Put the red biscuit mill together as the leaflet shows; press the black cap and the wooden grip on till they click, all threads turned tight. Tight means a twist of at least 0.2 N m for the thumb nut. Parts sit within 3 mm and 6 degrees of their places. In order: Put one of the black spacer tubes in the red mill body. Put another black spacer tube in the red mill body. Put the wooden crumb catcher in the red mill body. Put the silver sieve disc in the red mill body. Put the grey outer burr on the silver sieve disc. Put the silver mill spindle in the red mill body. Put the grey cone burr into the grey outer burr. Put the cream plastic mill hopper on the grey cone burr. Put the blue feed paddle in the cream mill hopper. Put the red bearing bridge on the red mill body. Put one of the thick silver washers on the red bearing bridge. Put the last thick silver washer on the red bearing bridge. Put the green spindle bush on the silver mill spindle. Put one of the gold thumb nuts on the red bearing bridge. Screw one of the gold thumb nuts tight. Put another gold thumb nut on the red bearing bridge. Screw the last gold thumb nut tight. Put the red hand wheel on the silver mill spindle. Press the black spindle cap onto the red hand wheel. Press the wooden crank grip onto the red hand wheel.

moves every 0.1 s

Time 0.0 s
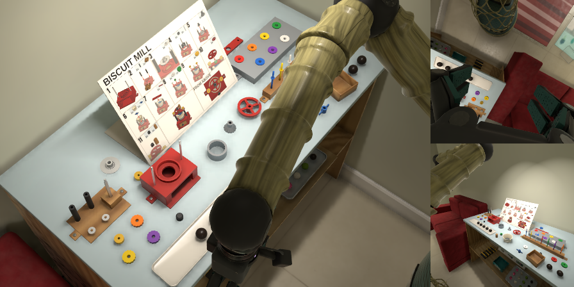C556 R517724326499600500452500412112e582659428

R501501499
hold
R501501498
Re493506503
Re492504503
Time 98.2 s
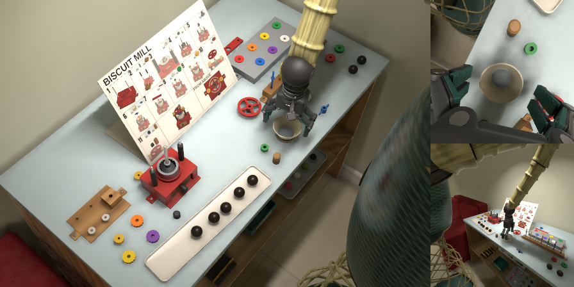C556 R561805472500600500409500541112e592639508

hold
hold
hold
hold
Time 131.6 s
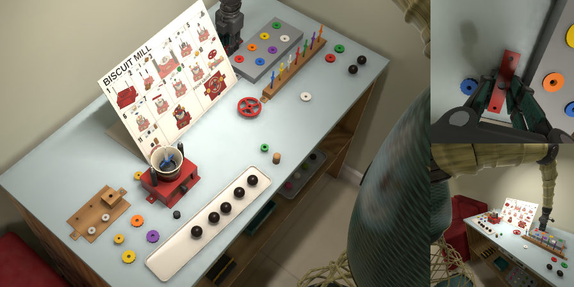C556 R519814560500600500577500437027e572660505

hold
R499498498
R499485498
R499469497
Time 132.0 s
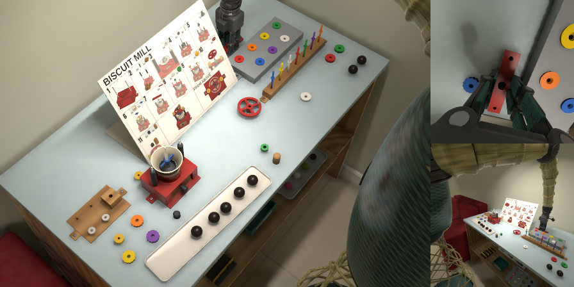C556 R519810560500600500577500437027e573658505

R498454497
R498447497
R499445498
R499446498
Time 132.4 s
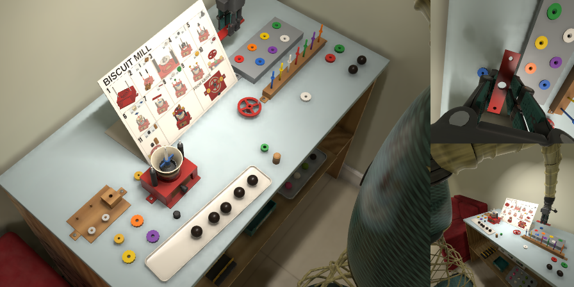C556 R519788560500600500577500437027e577641502

R498446497
R498445497
R499445498
R499445498e527481502
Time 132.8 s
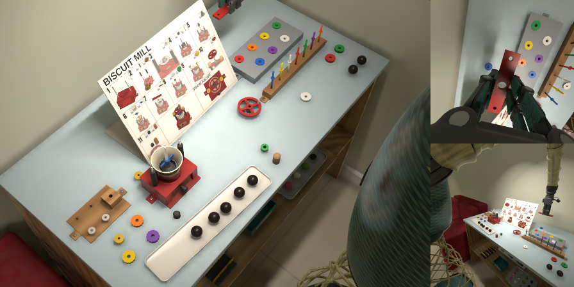C556 R519764560500600501577500437027e584625498

R498445497e526482501
R496448493e525483501
R493462481
R490479468
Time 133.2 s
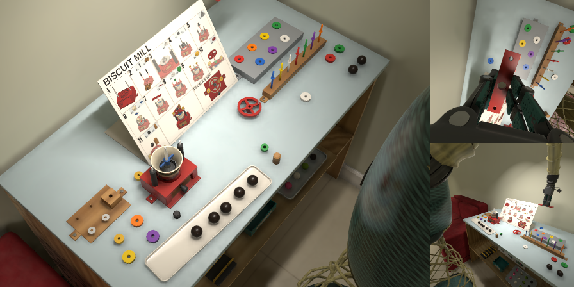C556 R518745555500600500577500436027e588612491

R485494457
R483502450
R483506446
R484507446
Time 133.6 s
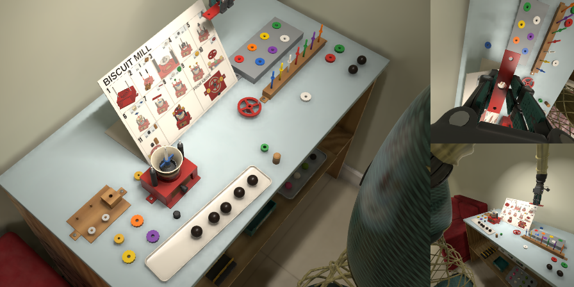C556 R511746534500600501577500437027e582605482

R484507447
R484508447
R484508447
R483508447
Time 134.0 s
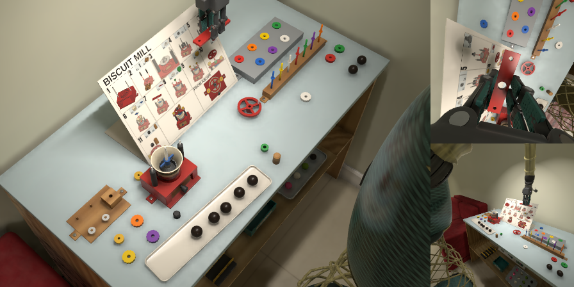C556 R505750511500600501577500437027e573601471

R483507447
R484508447
R485508447
R485508447
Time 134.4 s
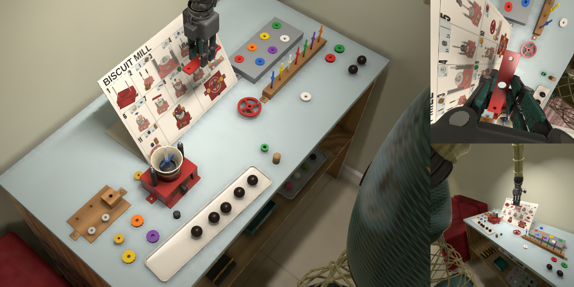C556 R499753491501600501577500437027e562599459

R484507447
R485507447
R485507448
R486507448
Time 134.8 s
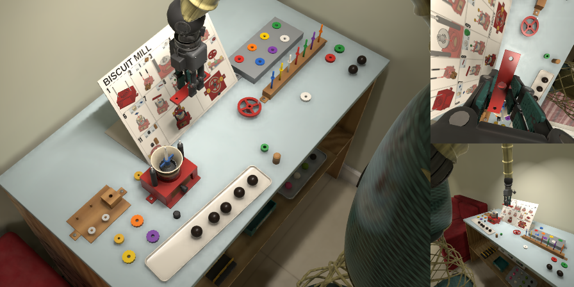C556 R491758465501600501577500437027e553598446

R487507448e491502489
R488507448499499501500e490503487
R490507449e489505487
R491506450e487508486
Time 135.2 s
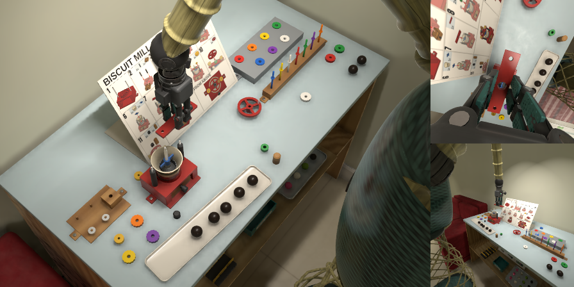C556 R483762442501600501578499437027e546598432

R495507452e483512484
R498508457e479517484
R499512471e479521493
R496516483e481523503
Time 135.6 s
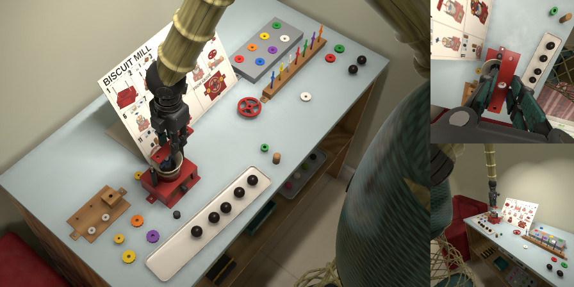C556 R482766428500600500578500437027e541600421

R495513492e486520510
Re491514511
hold
hold
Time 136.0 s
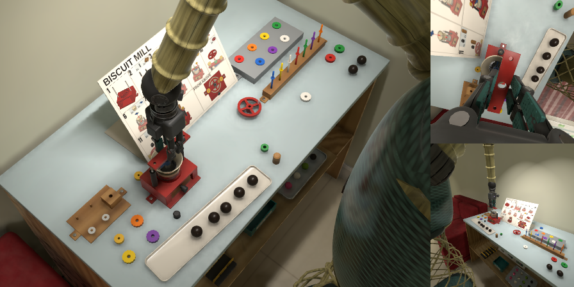C556 R480769426500600500578500437027e539602420

hold
hold
R500501498
R501501499
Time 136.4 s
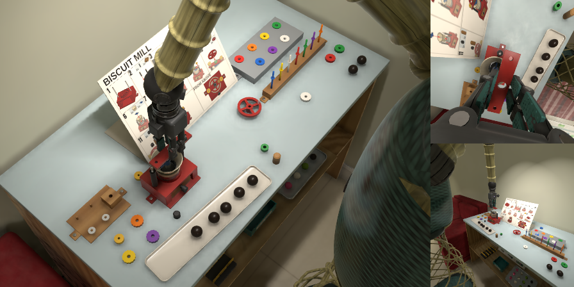C556 R481769427500600500578500437027e539602421

hold
hold
hold
hold
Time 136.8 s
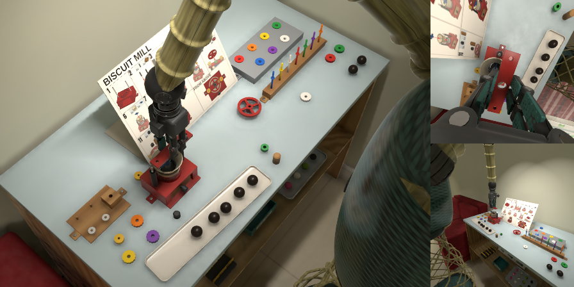C556 R481769427500600500578500437027e539601421

hold
hold
hold
hold
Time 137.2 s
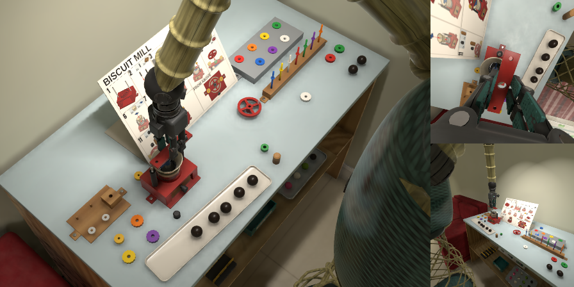C556 R481769427500600500578500437027e539602421

hold
R500500497
hold
hold
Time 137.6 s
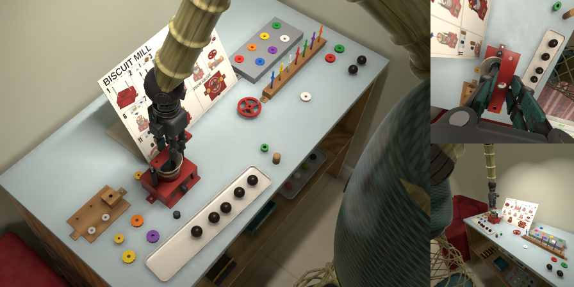C556 R481769427500600500578500437027e539602421

hold
R492502505
R485505510
R488512508
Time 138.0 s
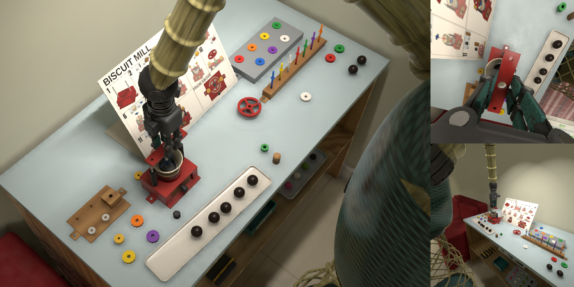C556 R478770429500600500578499437027e538604423

R495519503
R500520499
R501517498
R501513498
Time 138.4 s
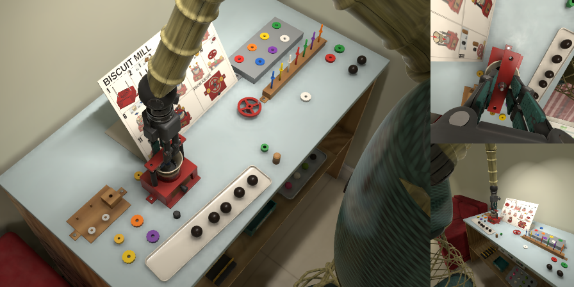C556 R476777430500600500578499437027e533610424

R501510499
R501506499
hold
hold
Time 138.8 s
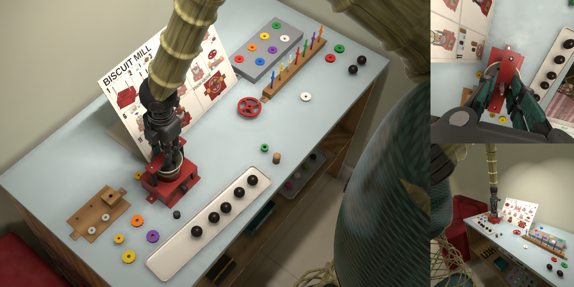C556 R476780430500600500578500437027e532612424

hold
R500504498
R500507498
R501509499
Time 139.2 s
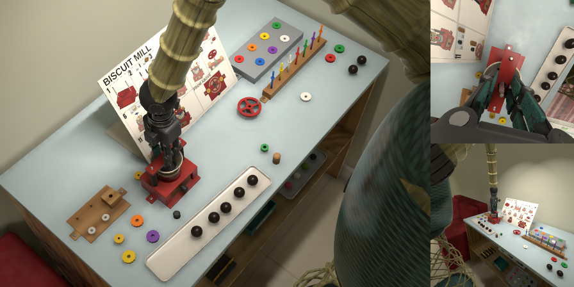C556 R476782430500600500578500437027e531613424

R501507499
R501504498
hold
hold
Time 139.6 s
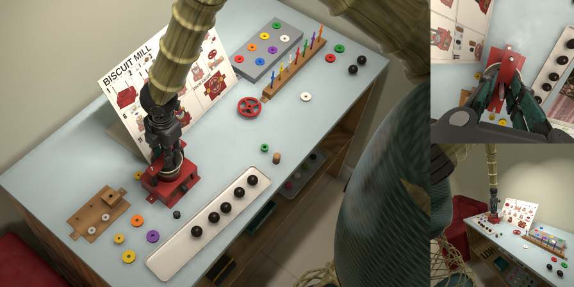C556 R476784430500600500578500437028e530614424

hold
R500501498500500500514
hold
hold
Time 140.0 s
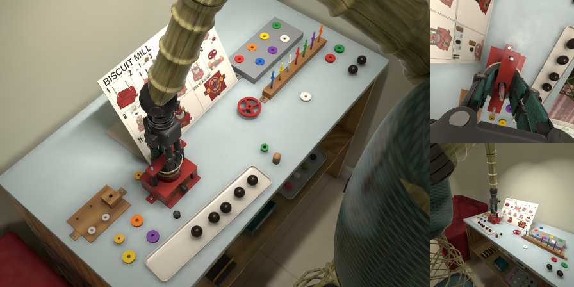C556 R476784430500600500578500437042e530615424

R501500499
R501493499
R501480499
R499467497
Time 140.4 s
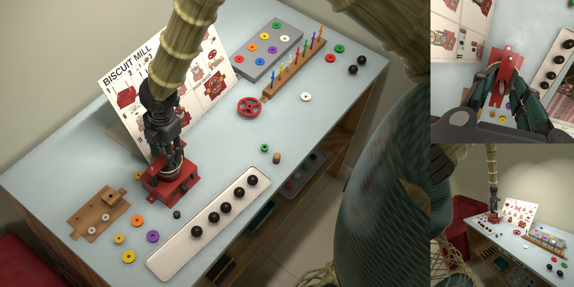C556 R476780430500600500578500437042e532612424

R495458494
R489466489
R481487483
R472507477
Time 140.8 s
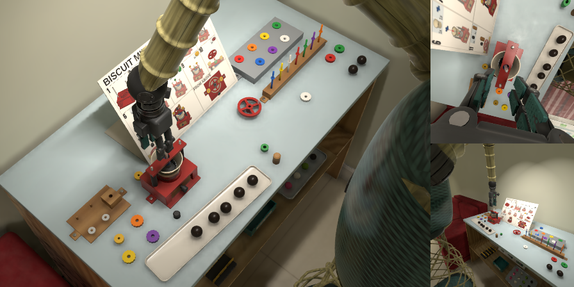C556 R472767426500600500578500437042e537604420

R465519471e473539503
R463524467e471547513
R463525468e472551519
R463525469e473554521
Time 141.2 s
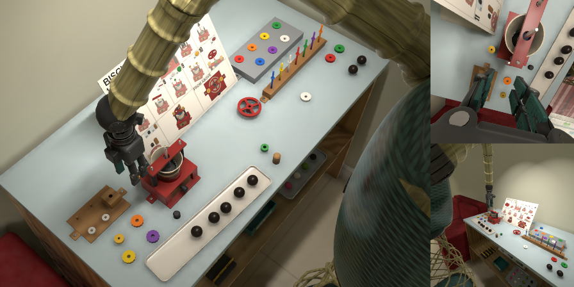C556 R454777412501600500578499437042e527617420

R464526469e474558522
R463526468e475562521
R463527468e477567520
R464527470e479572520
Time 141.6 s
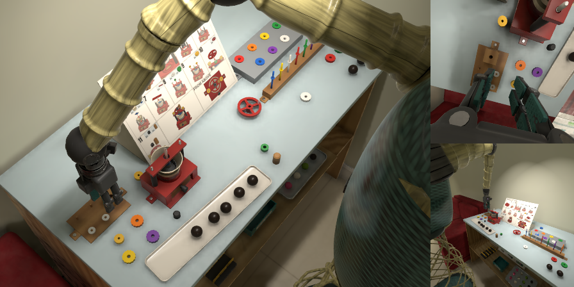C556 R438789398501600500578499437042e518637425

R465528471500501501500e481576517
R471528476e484572511
R482527484e489563510
R492519491e493548509
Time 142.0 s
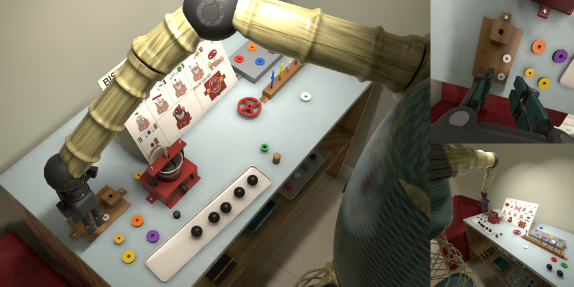C556 R427800390501600500577499437042e512660428

R499509497
hold
R501500499
hold
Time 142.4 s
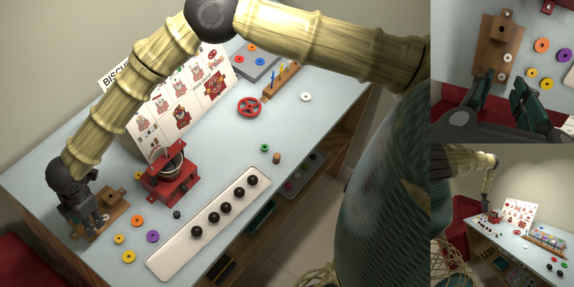C556 R426801390500600500577500437042e512664429

R500506499500500500494
R501516499
R501524499500500500492e495539501
R501527499e497546507
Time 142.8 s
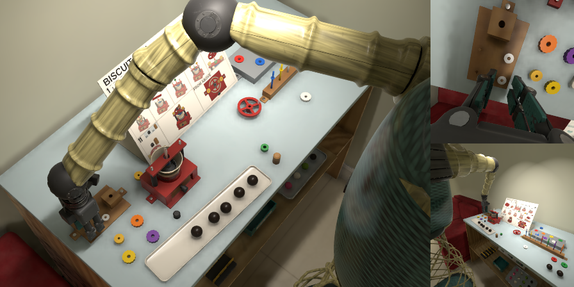C556 R426807389501600500577499437034e511669429

R501521499e500540509
Re499529505
R500500499
hold
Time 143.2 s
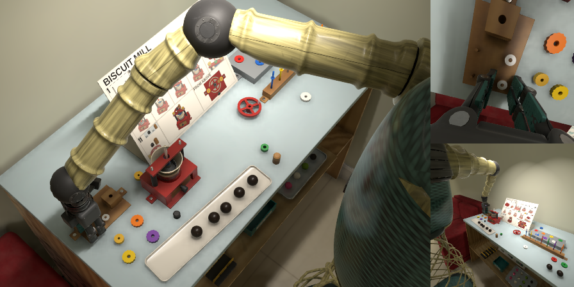C556 R426812390500600500577500437034e511675431

hold
R501501499500500500466
hold
hold
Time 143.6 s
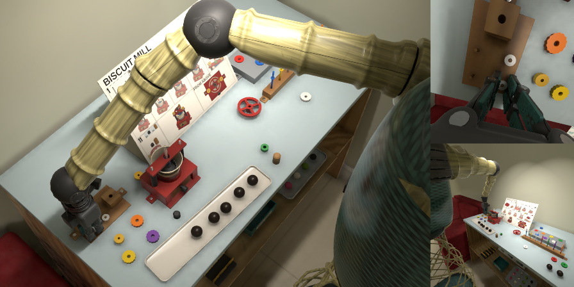C556 R426812390501600500577499437015e511675431

hold
R500493498
R500480499
R504468501
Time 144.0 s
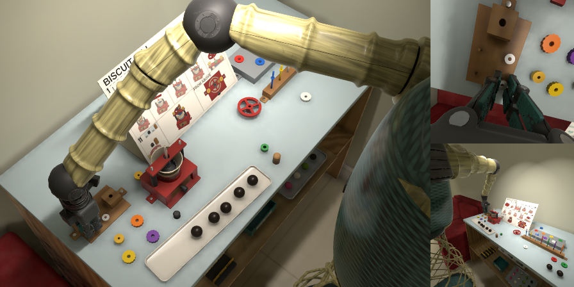C556 R426807390500600500577500437015e512672431

R510462505e507482514
R519463511e511479522
R528468519500500500500e515477529
R534472523e517478531
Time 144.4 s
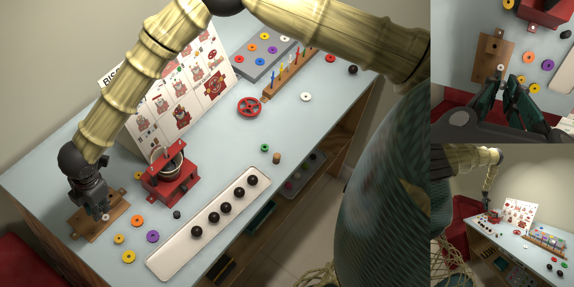C556 R436792396499600500577501437015e517655438

R537473525e519479532
R537474525e520481532
R538475525e522482532
R538477526e523484531
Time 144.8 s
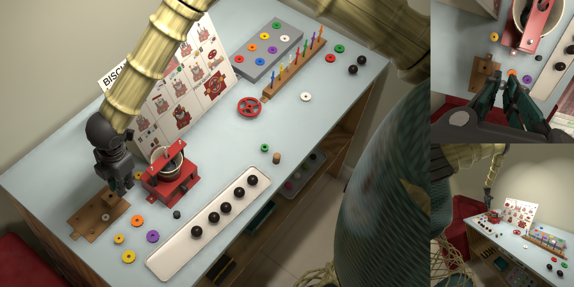C556 R451781407499600500577501437015e527638450

R538478526e524485530
R536482525e522490529
R532488521e518496526
R523498515e510505520
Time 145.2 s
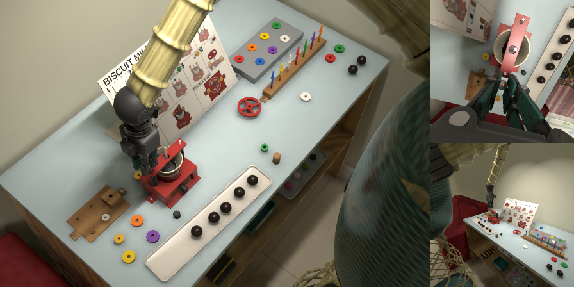C556 R466774418499600500577500437015e538627459

R512508508e500516513
R505510502
hold
R501501498
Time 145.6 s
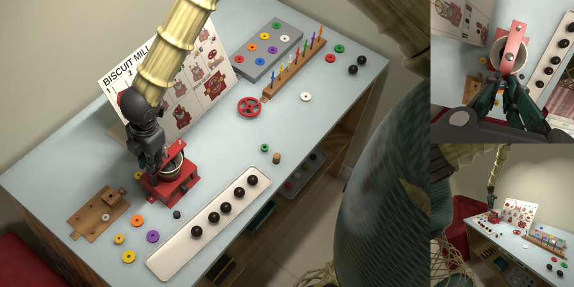C556 R467776419500600500577500437015e539627460

hold
hold
R500504499
R500506498
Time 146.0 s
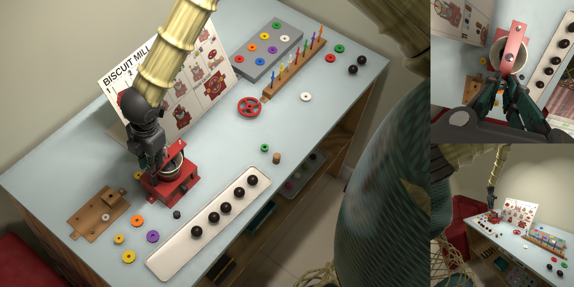C556 R468777420500600500577500437015e539627460

R500507498
R501508499
R501511499
R500511499
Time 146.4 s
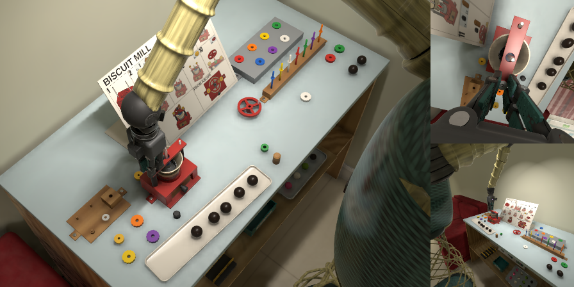C556 R467780420500600500577500437015e537629459

R501508498
R501503498
hold
hold
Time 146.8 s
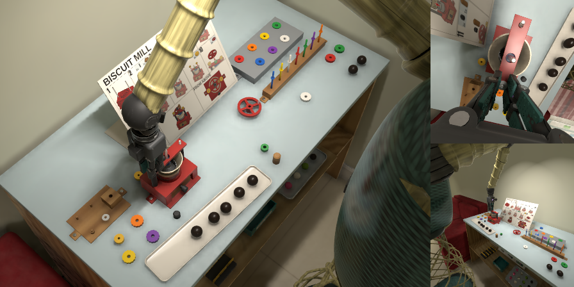C556 R467782420500600500577500437015e537630459

R501502498500500500513
hold
hold
hold
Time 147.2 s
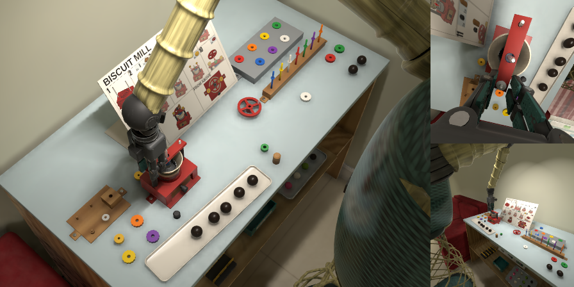C556 R468782419500600500577500437028e536630458

R500495499
R500485499
R495479495500499500503e504507511
R487479490500497500500e499512508
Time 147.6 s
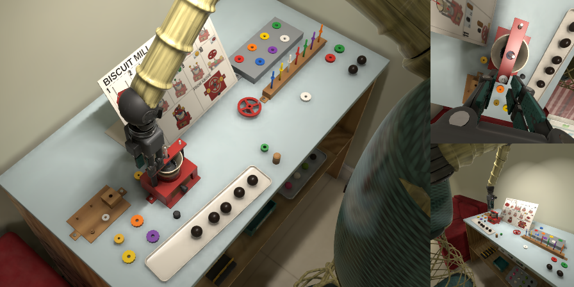C556 R466776419500600500578500438031e538627459

R478490485500495500505e489522502
R470506481500493500500e479534496
R467520478500492500504e472546492
R467526478501492500500e471550489
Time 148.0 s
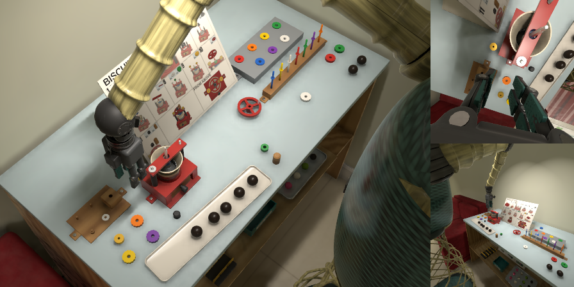C556 R455778412501600500583500445038e532635456

R468529479500493501500
R469531480500493501500
R470531481500493501500
R471531481500492501500
